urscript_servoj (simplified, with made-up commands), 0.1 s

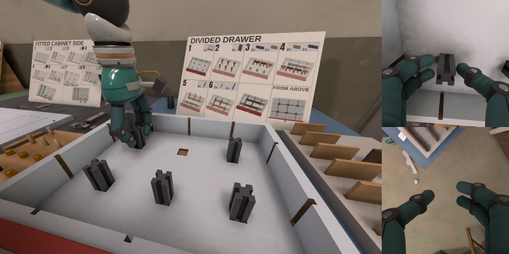R joints 105 97 -78 111 110 -95 56, 389 -369 233, 0 -1 -100, 95 -31 0, 30, tips 0 -24 146, 12 23 146, -12 23 147. L joints 82 90 -87 135 -98 69 -90, 321 293 25, 1 1 -100, -91 -42 -2, 30, tips 0 24 145, 12 -23 147, -12 -23 147. Torso joints 473. Base. Head 34 30. Camera 183 50 190, 72 48 -50, 55 -83 0
right: servoj([1.8329, 1.6984, -1.3650, 1.9389, 1.9269, -1.6622, 0.9742])
right: rq_move(194)
right: set_thumb([0.000, -0.024, 0.146])
right: set_index([0.012, 0.023, 0.146])
right: set_middle([-0.012, 0.023, 0.147])
left: servoj([1.4311, 1.5626, -1.5105, 2.3566, -1.7048, 1.2032, -1.5719])
left: rq_move(194)
left: set_thumb([0.000, 0.024, 0.145])
left: set_index([0.012, -0.023, 0.147])
left: set_middle([-0.012, -0.023, 0.147])
set_torso([0.473])
set_base([0.000, 0.000, 0.0000])
set_head([0.5848, 0.5235])

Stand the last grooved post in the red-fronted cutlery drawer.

left: servoj([1.4658, 1.5901, -1.4807, 2.3707, -1.6457, 1.2374, -1.5890])
left: rq_move(192)
left: set_thumb([0.000, 0.025, 0.145])
left: set_index([0.012, -0.024, 0.147])
set_base([0.000, 0.000, 0.0001])
